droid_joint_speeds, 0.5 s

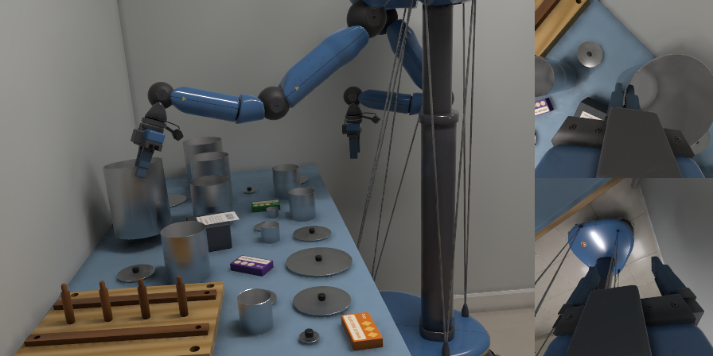R joints -3 -40 141 0 -101 0, 194 -209 97, 0 0 -100, 5 -100 0, 94. L joints 30 48 59 -9 -83 20, 667 590 232, 26 33 -91, 78 -63 -1, 8. Torso joints 733. Base. Camera -125 1804 574, 31 -91 -27, -95 -30 -8

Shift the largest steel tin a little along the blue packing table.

[0.00, 0.00, 0.00, 0.00, 0.00, 0.00, 0.00, -0.03, -0.19, 0.34, 0.00, -0.15, -0.02, 1.00, 0.000, 0.000, 0.000, 0.000]
